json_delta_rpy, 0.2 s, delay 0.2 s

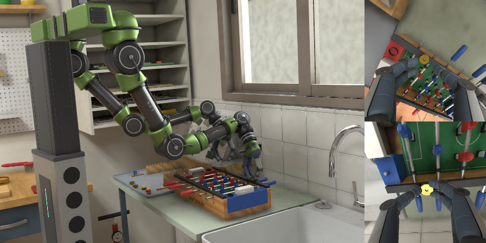R 560 -375 115, -1 -3 -100, 19 98 -3, 13, tips 0 -15 144, 12 15 145, -12 16 146. L 599 -158 157, 1 0 -100, 34 -94 1, 30, tips 0 24 145, 12 -23 146, -12 -23 146. Base. Camera -653 -1521 589, 60 79 -13, 79 -61 -7

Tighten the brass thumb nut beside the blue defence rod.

{"right": {"position": {"x": 0.2, "y": 0.4, "z": 0.1}, "grip": 0.00}}
